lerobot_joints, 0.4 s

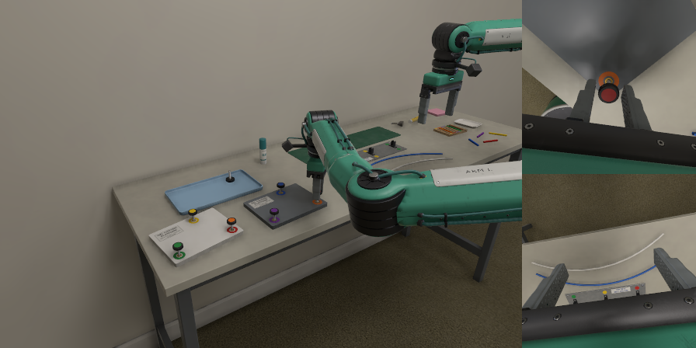R joints 108 9 -95 84 -72 90 -106, 575 56 241, 0 0 -100, 0 100 0, 110. L joints 71 48 -70 78 77 -93 -114, 680 388 45, 0 0 -100, 64 -77 0, 34. Torso joints 561. Camera -41 1001 590, 77 -45 -46, -52 -85 -3
{"right_j1.pos": 108.2, "right_j2.pos": 9.3, "right_j3.pos": -94.7, "right_j4.pos": 83.8, "right_j5.pos": -72.1, "right_j6.pos": 90.3, "right_j7.pos": -106.2, "right_grip.pos": 100, "left_j1.pos": 71.5, "left_j2.pos": 48.4, "left_j3.pos": -69.6, "left_j4.pos": 77.8, "left_j5.pos": 76.8, "left_j6.pos": -93.4, "left_j7.pos": -113.6, "left_grip.pos": 30, "t1.pos": 560.8}

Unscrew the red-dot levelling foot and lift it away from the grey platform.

{"right_j1.pos": 108.2, "right_j2.pos": 9.3, "right_j3.pos": -94.7, "right_j4.pos": 83.8, "right_j5.pos": -72.1, "right_j6.pos": 90.3, "right_j7.pos": -106.2, "right_grip.pos": 100, "left_j1.pos": 73.2, "left_j2.pos": 49.0, "left_j3.pos": -72.5, "left_j4.pos": 77.9, "left_j5.pos": 78.5, "left_j6.pos": -91.8, "left_j7.pos": -162.7, "left_grip.pos": 26, "t1.pos": 560.7}
